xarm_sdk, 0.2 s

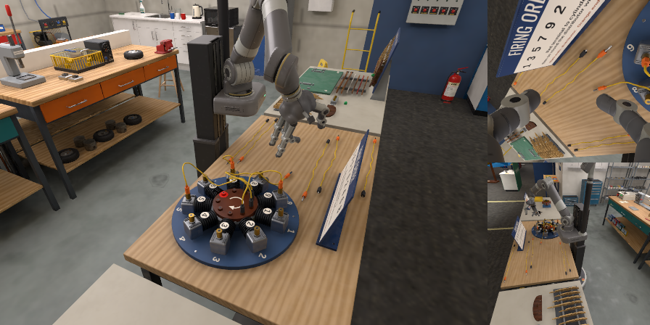R 417 -396 1186, 33 40 -85, -78 -39 -49, 69, tips 0 -47 173, 30 124 157, 0 45 175, -30 124 157. Base. Camera 435 -1296 1644, -22 80 -56, 97 26 0
arm.set_servo_cartesian([417.1, -396.2, 1185.6, -150.1, 10.6, -57.3])
arm.set_gripper_position(384)
arm.move_thumb(0.0, -47.1, 173.1)
arm.move_index(30.3, 124.5, 157.1)
arm.move_middle(0.0, 44.9, 175.1)
arm.move_ring(-30.3, 124.3, 157.2)
base.move(0.0, 0.0, 0.0)

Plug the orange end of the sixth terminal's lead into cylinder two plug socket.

arm.set_servo_cartesian([438.6, -377.6, 1208.9, -156.5, 8.9, -58.9])
arm.set_gripper_position(380)
arm.move_thumb(0.0, -46.8, 173.1)
arm.move_index(30.3, 124.2, 156.8)
arm.move_middle(0.0, 44.1, 175.2)
arm.move_ring(-30.3, 124.5, 157.0)
